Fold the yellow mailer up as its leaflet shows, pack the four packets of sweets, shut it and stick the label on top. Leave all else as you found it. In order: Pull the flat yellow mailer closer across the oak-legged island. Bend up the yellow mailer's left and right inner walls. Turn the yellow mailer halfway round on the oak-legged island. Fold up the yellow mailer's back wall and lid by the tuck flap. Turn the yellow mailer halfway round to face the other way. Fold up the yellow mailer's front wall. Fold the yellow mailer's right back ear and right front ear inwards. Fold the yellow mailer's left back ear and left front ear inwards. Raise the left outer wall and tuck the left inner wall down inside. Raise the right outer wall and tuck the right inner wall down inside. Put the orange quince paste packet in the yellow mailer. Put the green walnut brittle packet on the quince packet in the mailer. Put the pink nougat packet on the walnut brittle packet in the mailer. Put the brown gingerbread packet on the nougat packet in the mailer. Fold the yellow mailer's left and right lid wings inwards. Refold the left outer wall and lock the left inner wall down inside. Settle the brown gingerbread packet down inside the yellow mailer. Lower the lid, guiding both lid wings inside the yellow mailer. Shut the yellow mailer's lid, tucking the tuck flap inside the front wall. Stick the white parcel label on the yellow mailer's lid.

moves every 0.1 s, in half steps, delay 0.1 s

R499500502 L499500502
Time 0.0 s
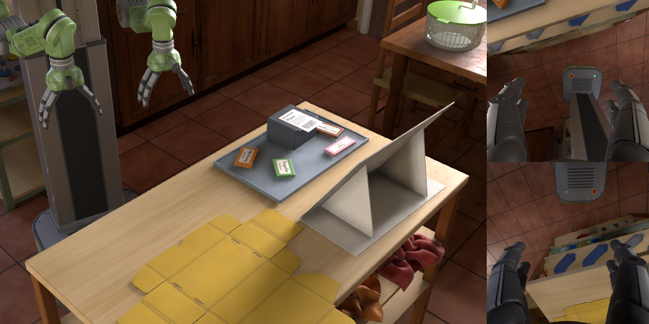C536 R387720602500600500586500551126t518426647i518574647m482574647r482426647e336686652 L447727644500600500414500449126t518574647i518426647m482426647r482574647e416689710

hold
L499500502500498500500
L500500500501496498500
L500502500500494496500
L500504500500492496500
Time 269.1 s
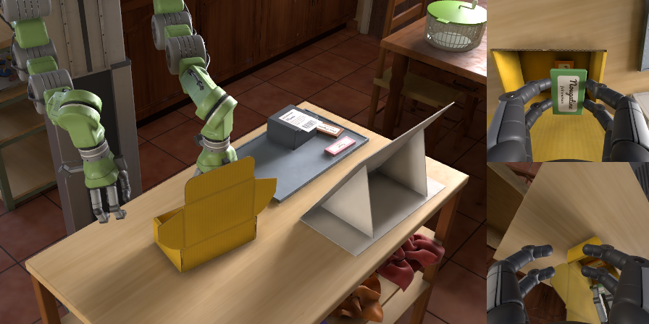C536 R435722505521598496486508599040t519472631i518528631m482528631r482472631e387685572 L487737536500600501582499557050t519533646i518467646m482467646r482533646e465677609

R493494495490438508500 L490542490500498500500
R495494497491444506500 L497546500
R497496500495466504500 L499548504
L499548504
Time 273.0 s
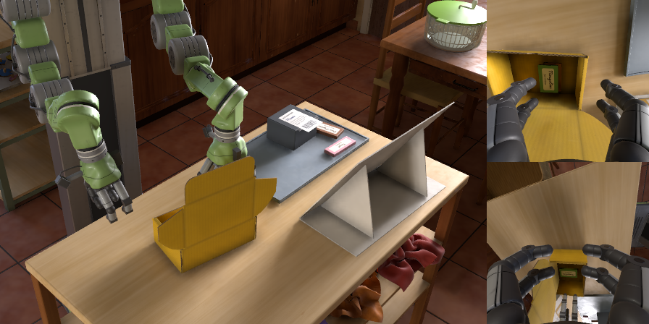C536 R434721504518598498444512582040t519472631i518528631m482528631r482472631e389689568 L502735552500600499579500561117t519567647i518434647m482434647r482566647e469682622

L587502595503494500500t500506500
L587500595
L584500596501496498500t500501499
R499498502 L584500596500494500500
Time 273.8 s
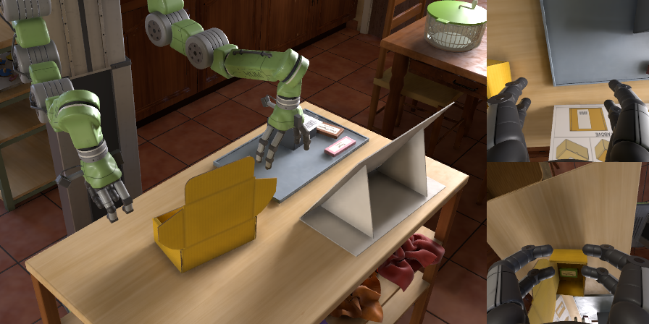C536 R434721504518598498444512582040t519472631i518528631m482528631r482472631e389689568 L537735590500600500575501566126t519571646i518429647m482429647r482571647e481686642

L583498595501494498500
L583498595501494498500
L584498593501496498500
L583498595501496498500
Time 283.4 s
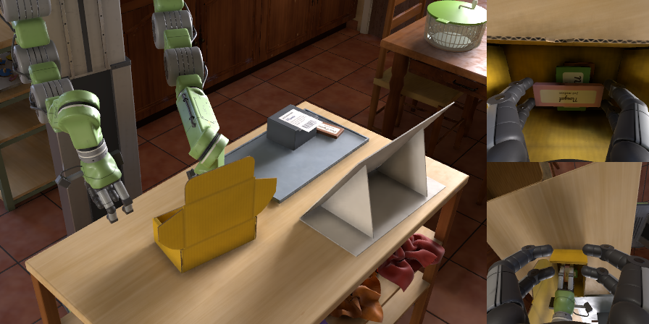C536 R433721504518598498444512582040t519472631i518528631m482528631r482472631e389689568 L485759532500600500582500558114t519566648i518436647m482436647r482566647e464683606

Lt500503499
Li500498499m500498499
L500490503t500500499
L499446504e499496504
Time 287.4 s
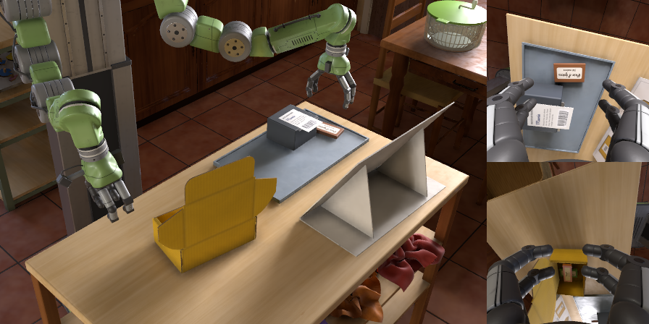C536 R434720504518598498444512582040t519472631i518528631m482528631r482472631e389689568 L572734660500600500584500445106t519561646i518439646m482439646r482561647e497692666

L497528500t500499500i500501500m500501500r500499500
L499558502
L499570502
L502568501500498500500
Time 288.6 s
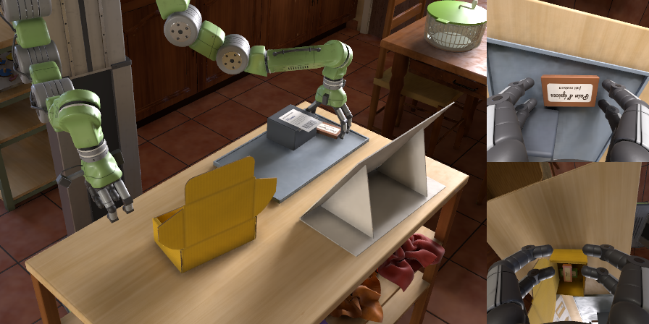C536 R434720504518598498444512582040t519472631i518528631m482528631r482472631e389689568 L573762661500600500584500446105t519560646i518440646m482440646r482560647e496703666

hold
Lt500497500i500504500m500504500r500497500
Lt500492500i500510500m500510500r500492500
Lt500489500i500513500m500513500r500488500
Lt500490500i500513500m500513500r500488500
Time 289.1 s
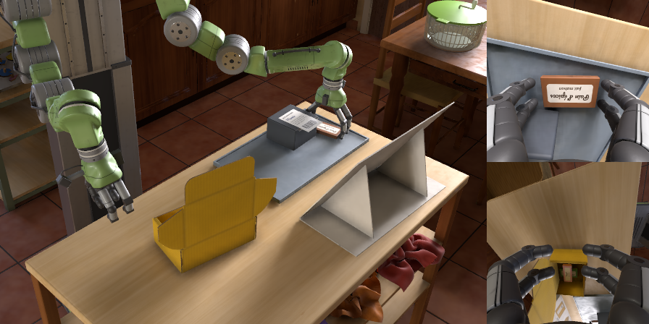C536 R434720504518598498444512582040t519472631i518528631m482528631r482472631e389689568 L573762661500600500584500446089t519553646i518448646m482448646r482554647e496703666

Li500502500m500506500r500488500
Lt500502501i500507501m500506501r500495501
Lt500498501i500514500m500513500r500489500
Lt500494501i500520500m500519500r500484500
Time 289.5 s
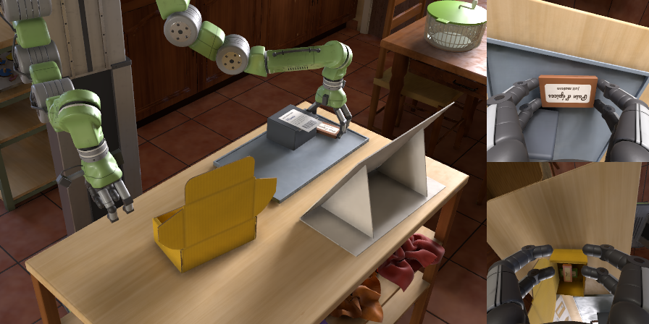C536 R434720504518598498444512582040t519472631i518528631m482528631r482472631e389689568 L573762661500600500584500446088t519553647i518449646m482450646r482552647e496703666

Lt500492501i500517500m500516500
Li500514500r500481500
Lm500514500r500482500
Lr500481500
hold
L497494500
L497466500
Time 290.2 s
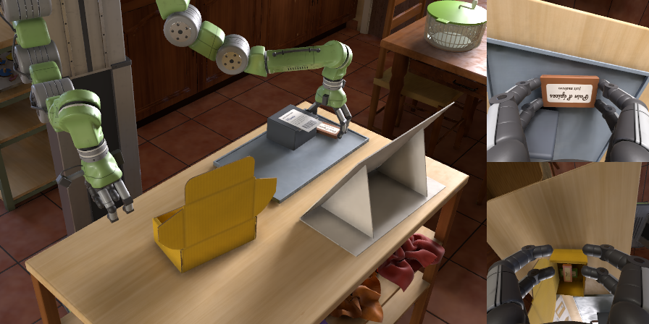C536 R434720504518598498444512582040t519472631i518528631m482528631r482472631e389689568 L573762661500600500584500446085t519553647i518452647m482452647r482553647e496703666

L499432502
L499416502
L496412499
L491402489500496500500
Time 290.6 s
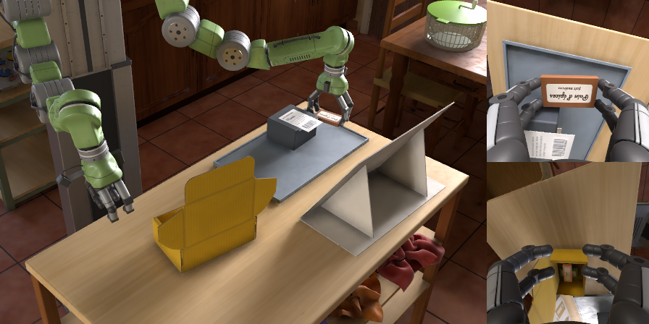C536 R434720504518598498444512582040t519472631i518528631m482528631r482472631e389689568 L573747661501600500584500446085t519553647i518452647m482452647r482553647e496698666

L484396474500492500500
L463430442499484502500
L442470413499478502500
L431494396499472502500
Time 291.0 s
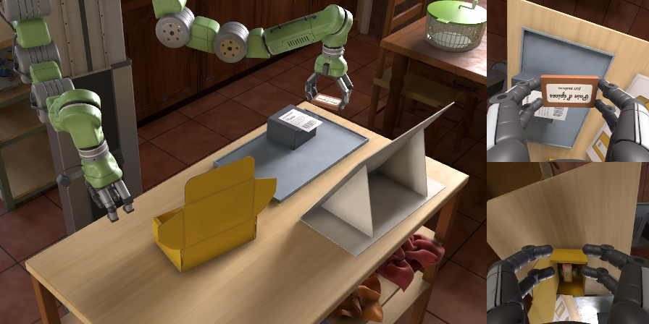C536 R434720504518598498444512582040t519472631i518528631m482528631r482472631e389689568 L566732649501600500589499455085t519553647i518452647m482452647r482553647e492692662

L431498393500470503500
L430502395500472503500
L430502395499472502500
L431502393497470500500
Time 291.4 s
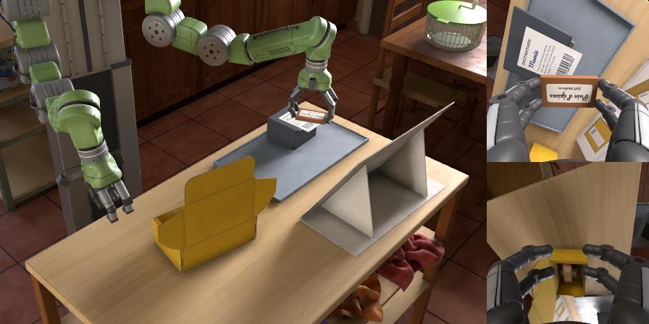C536 R434721504518598498444512582040t519472631i518528631m482528631r482472631e389689568 L549733623501600501598499478085t519553647i518452647m482452647r482553647e482691655

L431502393499470502500e471496468
L430502395499472502500e478496465
L430502395499472502500
L431502393499472502500
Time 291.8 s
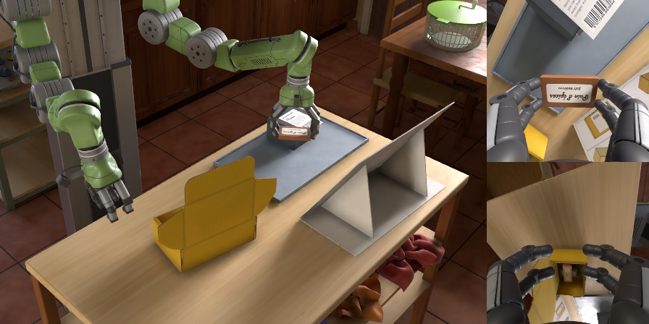C536 R434720504518598498444512582040t519472631i518528631m482528631r482472631e389689568 L537734603501600501600499497085t519553647i518452647m482452647r482553647e476690648

L433500394497472500500
L433500397497472500500
L431500396497472500500
L429498396497472500500
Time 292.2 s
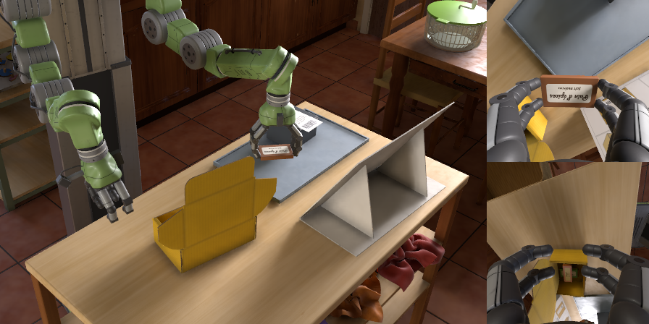C536 R434721504518598498444512582040t519472631i518528631m482528631r482472631e389689568 L521734578501600501598499520085t519553647i518452647m482452647r482553647e473686638

L426498399497472500500
L424496403499474502500
L421492403499476502500
L422492406497476500500
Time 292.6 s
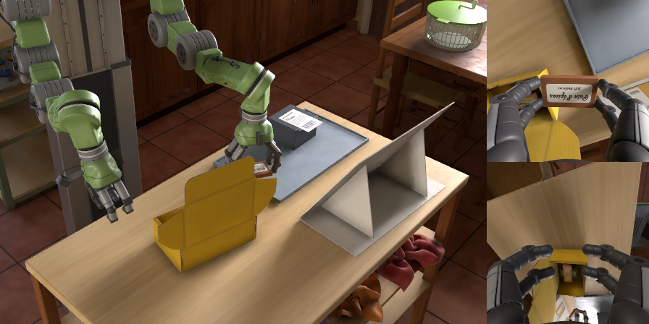C536 R434721504518598498444512582040t519472631i518528631m482528631r482472631e389689568 L504734556500600501592500539085t519553647i518452647m482452647r482553647e470681626

L421494408498476499500
L419494406498476499500
L422500409497476500500
L442534430497482500500
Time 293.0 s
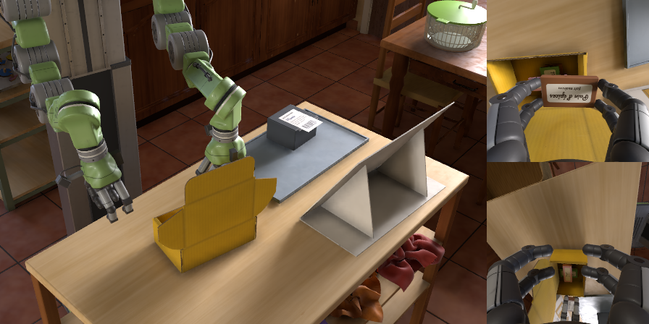C536 R433721504518598498444512582040t519472631i518528631m482528631r482472631e389689568 L488734536500600501584499555085t519553647i518452647m482452647r482553647e466674611

L463568455497488500500
L484568481
L497550498
L502538504
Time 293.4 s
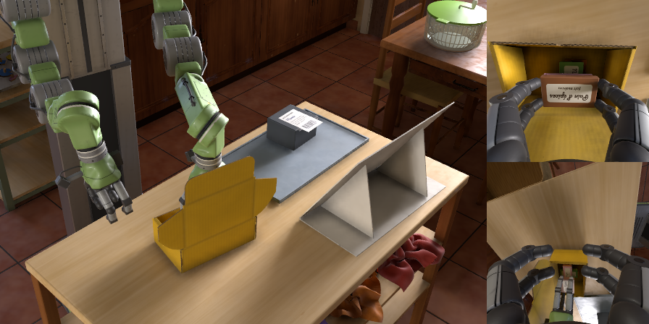C536 R433721503518598498444512582040t519472631i518528631m482528631r482472631e389689568 L484746532500600501582499558085t519553647i518452647m482452647r482553647e464677606

L501534506
L500526503
L500520503
L500516503
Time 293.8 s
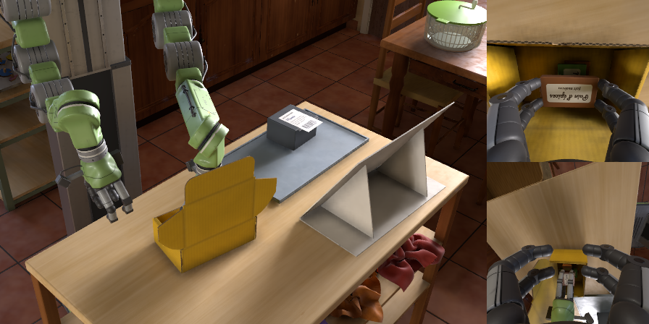C536 R433721504518598498444512582040t519472631i518528631m482528631r482472631e389689568 L485753532500600501582500558085t519553647i518452647m482452647r482553647e464679606

L500512503
L499506504
hold
hold
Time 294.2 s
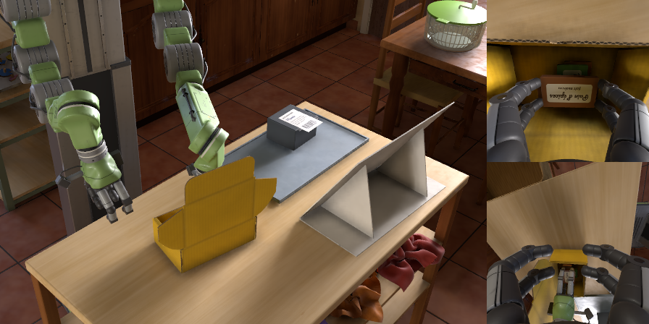C536 R433721504518598498444512582040t519472631i518528631m482528631r482472631e389689568 L485755532500600500582500558085t519553647i518452647m482452647r482553647e464680606

L500498503
hold
Rt500499500m500501500
Rt500495505i500505505m500506505r500495505
Rt500481514i500519514m500520514r500480514
Rt500470516i500535516m500535516r500465516
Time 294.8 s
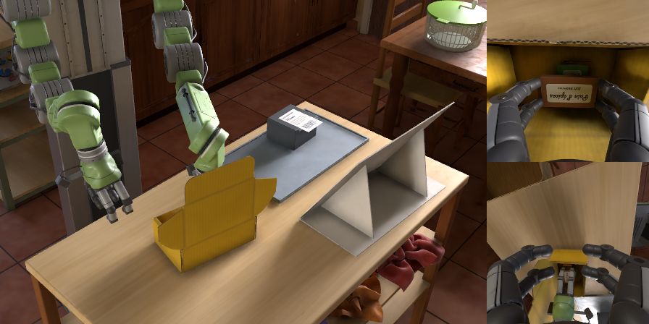C536 R433721504518598498444512582053t519465637i518535637m482535637r482465637e389689568 L485755532500600500582500558085t519553647i518452647m482452647r482553647e464680606

Rt500463510i500538510m500538510r500462510
hold
Rt499485499i500513499m500512499r500488499
Ri500504499
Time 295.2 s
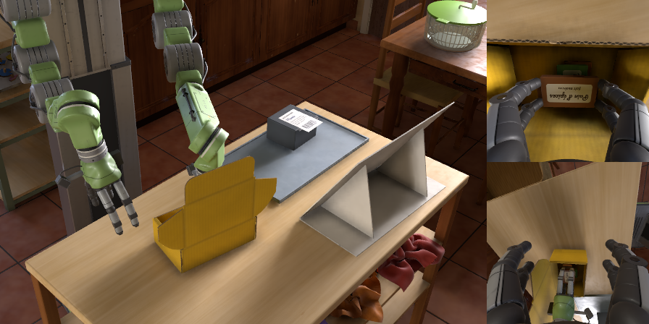C536 R433721504518598498444512582126t518428647i518574647m482573647r482427647e389689568 L485755532500600500582500558085t519553647i518452647m482452647r482553647e464680606

hold
Rt500505500i500497500m500498500r500503500 Lt500495500i500511500m500511500r500485501
Rt500511500i500492500m500492500r500509500 Lt500498500i500504500m500504500r500495500
Rt500512500i500488500m500489500r500512500 Lt500501500i500499500m500499500r500501500
Rt500509500i500489500m500490500r500512500 Lt500501500r500501500
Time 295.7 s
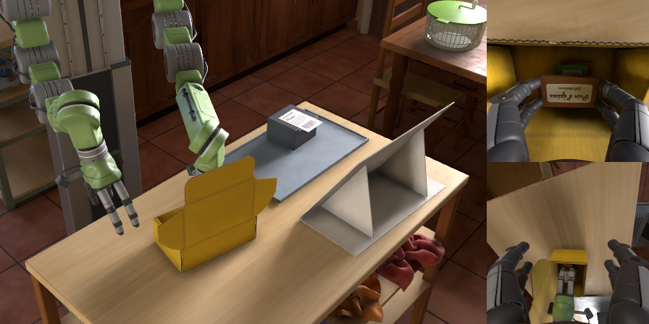C536 R433721504518598498444512582113t518437647i518566647m482566647r482435647e389689568 L485755532500600500582500558087t519554647i518451647m482451647r482554647e464680606

Rt500506500i500489500m500490500r500512500 Lt500502500i500498500m500498500r500502500
Rt500505500i500489500m500490500r500512500 Lt500502500i500498500m500498500r500502500
Rt500505500i500489500m500490500r500512500 Lt500504500i500496500m500496500r500504500
Rt500506500i500489500m500490500r500512500 Lt500502500i500495500m500494500r500503500
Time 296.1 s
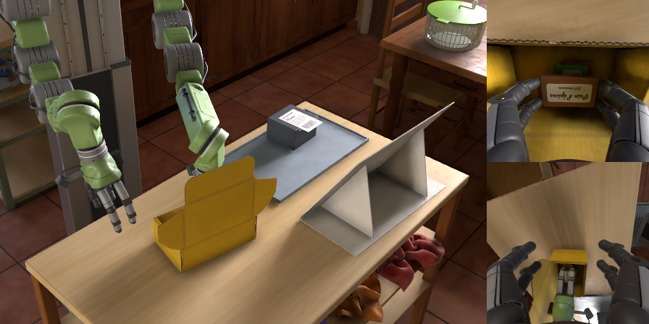C536 R433721504518598498444512582092t518444647i518552647m482554647r482450647e389689568 L485755532500600500582500558093t519557647i518448647m482448647r482556647e464680606

Rt500507500i500489500m500490500r500512500 Lr500501500
Rt500508500i500488500m500490500r500512500 Li500497500r500499500
Rt500508500i500488500m500489500r500512500 Lt500499500
Rt500508500i500488500m500489500r500512500 Lt500499499
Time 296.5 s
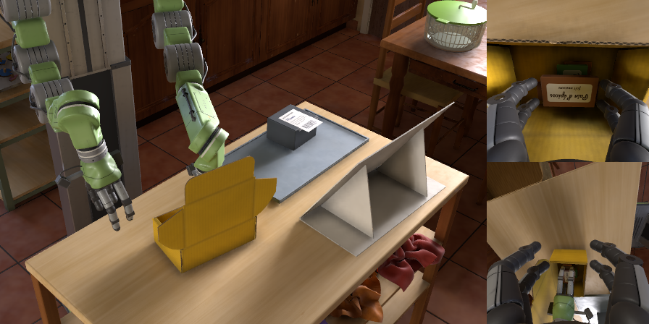C536 R433721504518598498444512582066t518455647i518537647m482540647r482466647e389689568 L485755532500600500582500558097t519557647i518444647m482444647r482557647e464680606

Rt500508500i500489500m500488500r500505500
Rt500509500i500495500m500494500r500505500
Rt500512500i500496500m500494500
Rt500501499i500497499m500497499
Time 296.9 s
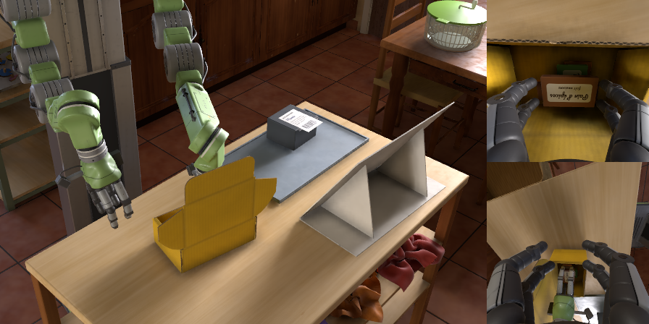C536 R433721504518598498444512582046t518467647i518529647m482531647r482472647e389689568 L485755532500600500582500558097t519556646i518444647m482444647r482557647e464680606

Rt500506498i500487497m500486497r500512497
Rt500503500i500499500m500498500r500501500
Rr500498500
Rt500500501i500505501m500503501r500495501
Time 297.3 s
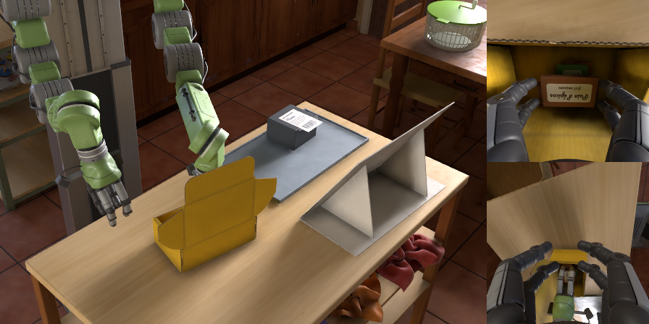C536 R433721504518598498444512582039t518470647i518525646m482526647r482475646e389689568 L485755532500600500582500558097t519556646i518444647m482444647r482557647e464680606

Rt500502500i500503500m500502500r500497500
hold
Ri500501500 L499494504
R508492506 L499470504e500500503
R516486509 L498444506
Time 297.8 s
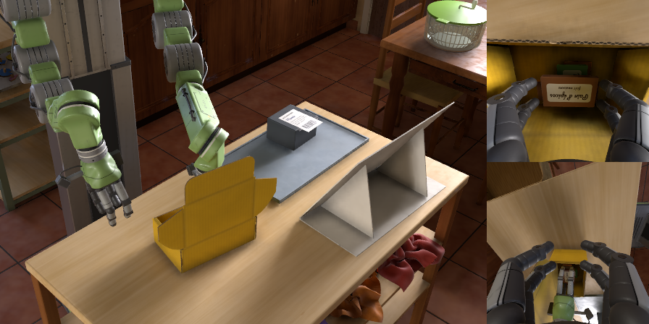C536 R434720504518598498444512582040t518471647i518528646m482528647r482472646e390689568 L485752532500600500582500558097t519556646i518444647m482444647r482557647e464680606

R521482512e510482500 L499432509
R521482512 L500430510t500497500i500502500m500503500r500497500
R519484511 L506432516500510500500t500492500i500508500m500508500r500492500e503484510
R519488511 L510440524499520502500t500488500i500511500m500512500r500488500
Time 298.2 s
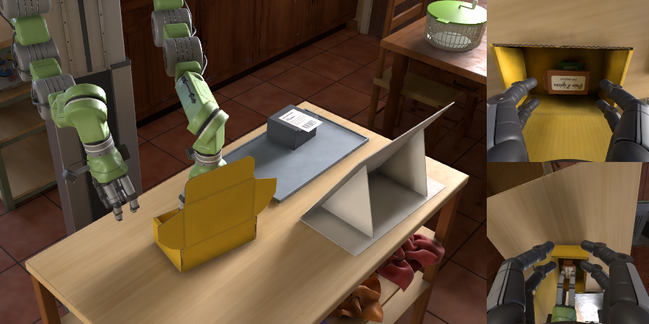C536 R438717505518598498444512582040t518472647i518528646m482528647r482472646e392686569 L485739533500600500582500557094t519555646i518445647m482445647r482556647e464676609

R519482511 L518448527497530500500i500511500m500512500r500488500
R519482511 L524456532497536500500t500494500i500512500m500512500r500488500
R520482509 L526462536497540500500t500497500i500512500m500512500r500488500
R520484509 L526462536496540499500t500496500i500512500m500512500r500488500
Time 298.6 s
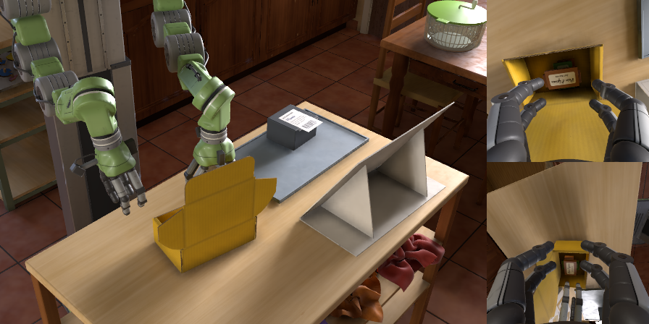C536 R443714507518598498444512582040t518472647i518528646m482528647r482472646e394683569 L489728540500600496595501533067t519543646i518460647m482461647r482540647e465677615

R520486507 L529464532496540499500t500494500i500512500m500511500r500488500
R522488503 L533464533497540500500t500490500i500505500m500505500r500495500
R523490499 L540466533497540500500t500488500i500505500m500504500r500495500
R522492496 L547470533496538499500t500497500i500506499m500506499r500494499
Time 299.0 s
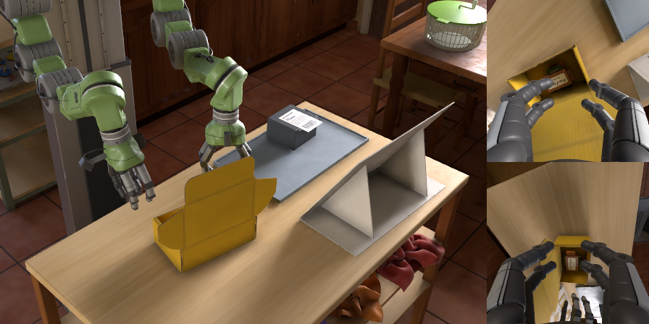C536 R447712508518598498444512582040t518472647i518528646m482528647r482472646e397681567 L495721546499600494600502507050t519535646i518470647m482470647r482530647e468677620

R522492493 L552472534495538497500t500491498i500518495m500518495r500482495
R522494493 L554472535495538497500t500497500i500501500m500501500r500499500
R523496492 L553472532497536498500t500493499i500505499m500505499r500495499
R521496491 L551472528497536498500t500501501i500491502m500491502r500509502
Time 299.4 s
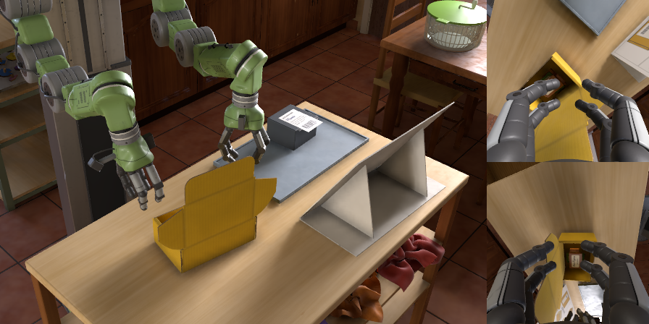C536 R452711506518598498444511582040t518472647i518528646m482528647r482472646e400679565 L507715552498599490598500478033t519527646i518479645m482479645r482521645e473676624

R521496491 L546476515495538497500
R520498489 L536482498495540497500
R520498489 L523488477493540495500
R520496489 L512492462493538495500
